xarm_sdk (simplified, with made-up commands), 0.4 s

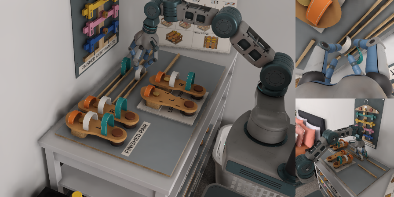R 650 -125 92, 18 1 -98, 98 7 18, 33, tips 0 -26 158, 47 0 158, 0 27 157, -47 0 157. Base. Camera 37 1078 876, 34 -73 -59, -88 -47 6
arm.set_servo_cartesian([649.9, -125.4, 92.0, 169.9, 0.2, 93.8])
arm.set_gripper_position(177)
arm.move_thumb(0.0, -25.9, 157.7)
arm.move_index(47.4, 0.0, 157.7)
arm.move_middle(0.0, 26.5, 157.2)
arm.move_ring(-47.5, 0.0, 157.5)
base.move(0.0, 0.0, 0.0)

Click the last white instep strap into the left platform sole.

arm.set_servo_cartesian([650.2, -125.8, 66.3, 170.1, -0.3, 94.3])
arm.set_gripper_position(175)
arm.move_thumb(0.0, -25.8, 157.2)
arm.move_index(47.6, 0.0, 157.7)
arm.move_middle(0.0, 26.4, 157.2)
arm.move_ring(-47.6, 0.0, 157.3)
